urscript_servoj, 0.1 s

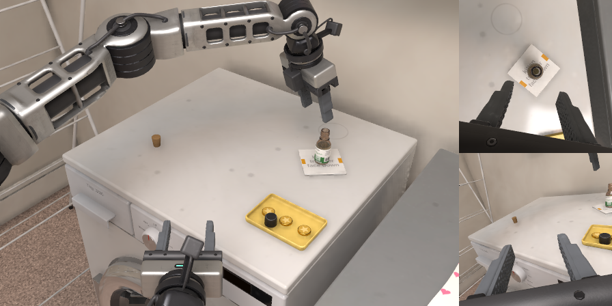R joints 28 5 -53 109 -120 40 -27, 348 201 98, 12 99 -9, 99 -12 0, 56. L joints 111 43 -115 44 -79 77 23, 615 461 148, 29 12 -95, 39 -92 0, 56. Torso joints 341. Camera 349 -382 667, 9 80 -59, 99 -11 0
servoj([0.4892, 0.0865, -0.9199, 1.9054, -2.0911, 0.6919, -0.4681]) # right
rq_move(124) # right
servoj([1.9374, 0.7454, -2.0033, 0.7733, -1.3807, 1.3435, 0.3946]) # left
rq_move(125) # left
set_torso([0.341])

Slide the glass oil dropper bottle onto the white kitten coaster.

servoj([0.4891, 0.0862, -0.9198, 1.9055, -2.0928, 0.6927, -0.4667]) # right
servoj([1.9522, 0.7474, -2.0007, 0.7782, -1.3814, 1.3613, 0.3956]) # left
